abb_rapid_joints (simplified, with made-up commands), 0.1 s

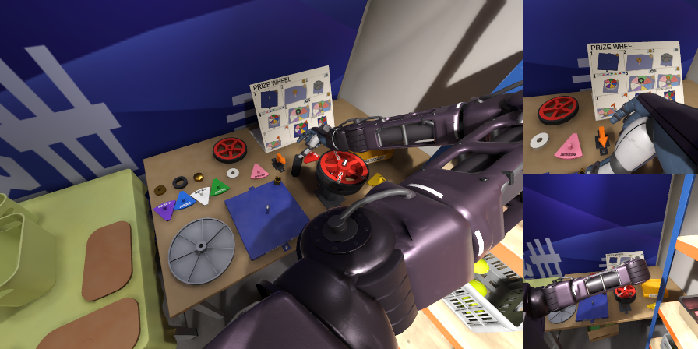R joints 54 119 -92 116 6 -6 144, 324 -495 213, 50 39 -78, 61 -79 0, 42, tips 13 2 105, 12 76 106, 5 36 61, -8 34 55, -18 33 50. Torso joints 702. Base. Head -48 50. Camera 101 -61 639, 43 -48 -77, -74 -67 0
MoveAbsJ [53.7,119.2,-92.3,115.7,6.2,-6.3,143.9], v10, fine, tool0;
g_MoveTo 41.7;
Set_thumb [12.5,1.7,105.2];
Set_index [12.4,75.7,105.9];
Set_middle [5.3,36.3,61.4];
Set_ring [-8.2,34.0,54.7];
Set_little [-18.1,32.7,49.5];
Set_torso [702.0];
Set_base [0.0,0.0,0.0];
Set_head [-48.1,49.9];

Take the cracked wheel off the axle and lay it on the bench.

MoveAbsJ [54.4,128.8,-95.2,114.3,6.3,3.1,142.2], v400, fine, tool0;
g_MoveTo 39.4;
Set_thumb [12.5,4.7,105.2];
Set_index [12.4,71.7,105.9];
Set_middle [5.3,36.4,60.4];
Set_ring [-8.2,34.0,53.7];
Set_little [-18.1,32.7,48.5];
Set_base [-0.1,-0.1,0.0];
